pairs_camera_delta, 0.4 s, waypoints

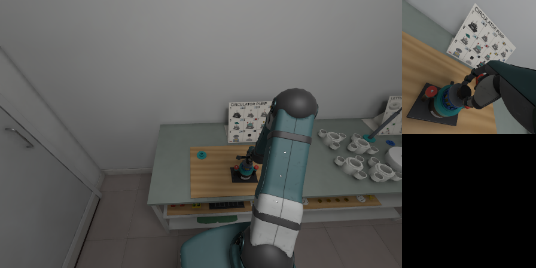R 274 150 962, 0 68 73, 29 -70 65, 10, tips 5 29 124, 27 63 125, 7 45 76. Camera 1739, 0 -68 -73

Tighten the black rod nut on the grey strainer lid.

position x=+0 y=+0 z=+0 grip=-10 thumb thumb_x=+16 thumb_y=+16 thumb_z=-5 index index_x=-9 index_y=-14 index_z=-5 middle middle_x=+0 middle_y=+0 middle_z=-1
